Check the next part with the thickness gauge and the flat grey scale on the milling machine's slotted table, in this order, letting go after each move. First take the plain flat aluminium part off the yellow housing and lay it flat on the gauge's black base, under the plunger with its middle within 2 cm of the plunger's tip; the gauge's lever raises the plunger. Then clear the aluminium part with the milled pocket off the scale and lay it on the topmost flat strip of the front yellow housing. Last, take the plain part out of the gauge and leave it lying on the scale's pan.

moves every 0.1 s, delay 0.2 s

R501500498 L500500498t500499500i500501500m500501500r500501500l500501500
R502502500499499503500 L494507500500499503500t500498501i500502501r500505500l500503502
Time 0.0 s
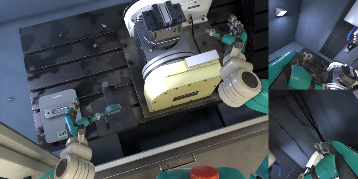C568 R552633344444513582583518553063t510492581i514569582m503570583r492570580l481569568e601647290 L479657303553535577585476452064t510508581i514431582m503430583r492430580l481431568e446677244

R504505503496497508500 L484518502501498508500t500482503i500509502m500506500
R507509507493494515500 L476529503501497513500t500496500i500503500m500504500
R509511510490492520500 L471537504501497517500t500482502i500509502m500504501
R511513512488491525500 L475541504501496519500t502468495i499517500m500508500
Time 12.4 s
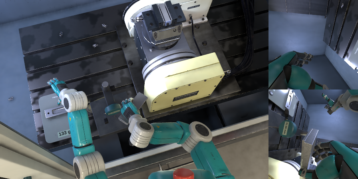C568 R502732326528579554418491556032t510508582i516550583m503550583r492545580l481547573e555729299 L434735343445583494528512405064t510508581i514430582m503430583r492430580l482433568e472717277

Ri497482495
hold
hold
hold
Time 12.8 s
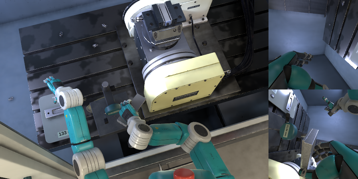C568 R502733326528579554417491556032t510508582i514550583m502550583r492545580l481547573e555729299 L433735344445583494528512405064t510508581i514430582m503430583r492430580l482433568e472717277

R502499500t500525493i500482495m502492497
R502499501
hold
R502499499
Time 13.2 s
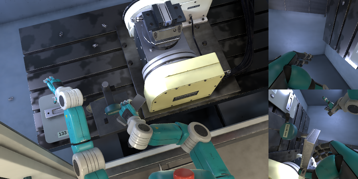C568 R502733326528579554417491556032t511508582i513551583m502550583r492545580l481547573e555729299 L433735344445583494528512405064t510508581i514430582m503430583r492430580l482433568e472717277

hold
hold
R501500499 L502500496
R501504499e498507499 L502504496e502501502
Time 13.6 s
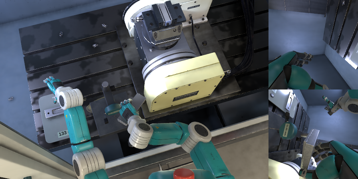C568 R502733326528579554417491556032t509508582i514550583m503550582r492545580l481547573e555729300 L433735344445583494528512405064t510508581i514430582m503430583r492430580l482433568e472717277

R501510499e497514499 L502510497e502508502
R501515498e497520499 L503515497e501515503
R502519499e498524499 L503519497e500519502
R502523499e499526498 L502523496e500522502
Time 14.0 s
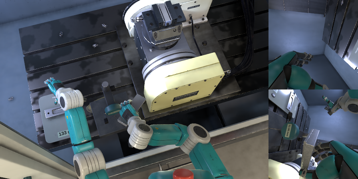C568 R502737326528579554417491556032t509508582i514550583m503550582r492545580l481547573e554734299 L433740344445583494528512405064t510508581i514430582m503430583r492430580l482433568e472721278

R501523498e499525499 L502523496e501522502
R501521498e498523500 L502521496e501520502
R501518499e498521501 L502518497e500518503
R501518499e497521501 L502518497e500519503
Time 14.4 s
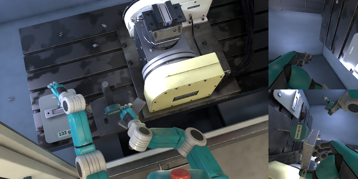C568 R502747326528579554417491556032t509508582i514550583m503550582r492545580l481547573e554745298 L433750344445583494528512405064t510508581i514430582m503430583r492430580l482433568e472732277

R501519499e498522501 L502519497e500520503
R501519499e498522501 L502519497e500520503
R502520499e498523501 L502520497e500521503
R502519499e498523501 L502520497e500521503
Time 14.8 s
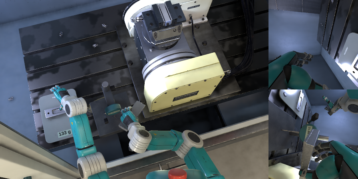C568 R502755327528579554417491556032t509508582i514550583m503550582r492545580l481547573e553754298 L433758344445583494528512405064t510508581i514430582m503430583r492430580l482433568e471742278

R501520499e498523501 L502520497e500521503
R501520498e498522501 L502519497e500521503
R501519498e498522501 L502519497e500520503
R501517499e497521501 L502518497e500519503
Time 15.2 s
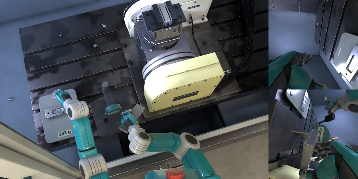C568 R502764326528579554417491556032t509508582i514550583m503550582r492545580l481547573e553764299 L433767344445583494528512405064t510508581i514430582m503430583r492430580l482433568e471752278

R501519499e498522501 L502519497e500519503
R501519499e498521501 L502518497e500519503
R502517499e498520502 L502517497e500518503
R502516499e498520502 L502517498e500518503
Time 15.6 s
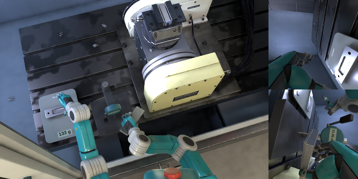C568 R502772326528579554417491556032t509508582i514550583m503550582r492545580l481547573e552773299 L433775343445583494528512405064t510508581i514430582m503430583r492430580l482433568e470762278

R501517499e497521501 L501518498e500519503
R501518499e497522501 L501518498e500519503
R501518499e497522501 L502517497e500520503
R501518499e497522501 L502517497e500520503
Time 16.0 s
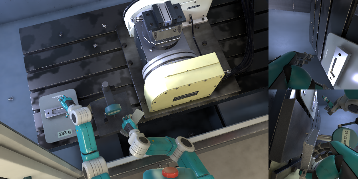C568 R502780327528579554417491556032t509508582i514550583m503550582r492545580l481547573e551782299 L433783344445583494528512405064t510508581i514430582m503430583r492430580l482433568e470771279

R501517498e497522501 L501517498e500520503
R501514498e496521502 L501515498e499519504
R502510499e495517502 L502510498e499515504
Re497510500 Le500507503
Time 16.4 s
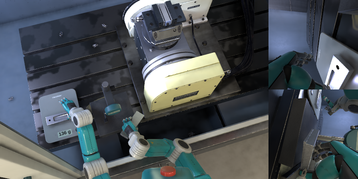C568 R502787326528579554417491556032t509508582i514550583m503550582r492545580l481547573e550791299 L433791343445583494528512405064t510508581i514430582m503430583r492430580l482433568e469781279

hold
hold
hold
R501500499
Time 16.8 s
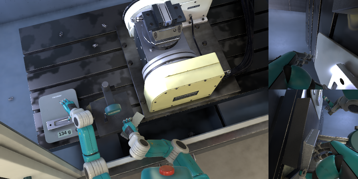C568 R503789326528579554417491556032t509508582i514550583m503550582r492545580l481547573e549794299 L433791343445583495528512405064t510508581i514430582m503430583r492430580l482433568e469783280

L501500498
R495500497503500499500 L499500494502499503500
R487500495506500498500e495492503 L496501489505499508500
R477500493510499496500e490485505 L495501484505496507500
R469501491513499495500e484481504 L496499481501491502500
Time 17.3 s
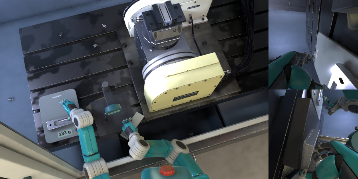C568 R501789326529578556417490555032t509508582i514550583m503550582r492545580l481547573e547793299 L432792342442582496528515405064t510508581i514430582m503430583r492430580l482433568e468786277

R468502494512498496500e481481501 L496497483498487496500
R472503501509499497500e483482500 L495496486496487493500
R479504507506499498500e487484500 L497497490497490494500
R485504512e491486501
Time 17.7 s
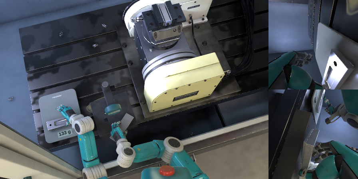C568 R488789324532565568416487552032t509508582i514550583m503550582r492545580l481547573e540785300 L430791335443581489541516410064t510508581i514430582m503430583r492430580l482433568e467787277

R491503514e496488502 L501499498
R496501515t503525493e499488504
R501501513e502490505
R503502509e503494504
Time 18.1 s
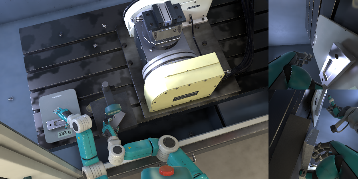C568 R482791329533562571415486551032t509508582i514550583m503550582r492545580l481547573e538779301 L429791334447583483547512413064t510508581i514430582m503430583r492430580l482433568e467786277

R503502504e502497502
hold
hold
hold
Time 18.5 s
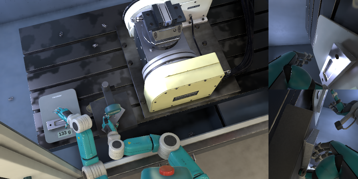C568 R482792333532562571415486551032t510508582i514550583m503550582r492545580l481547573e539778302 L429791334447583483547512413064t510508581i514430582m503430583r492430580l482433568e467786277

hold
hold
L503499498
hold
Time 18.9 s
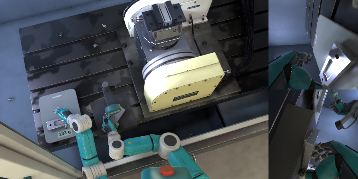C568 R482792333532563571415486551032t510508582i514550583m503550582r492545580l481547573e539778302 L429791334447583483547512413064t510508581i514430582m503430583r492430580l482433568e467786277

hold
Rt501524494i499483496m500493498 L502500499t500498500i500501500m500501500r500501500l499501501
Rt500512499i499492499m500496499 L500506497t500493501i500507501m500505500r500505500l500515504
Rt500499500i500501500m500501500 L498513496t500493501i500507501l500506503
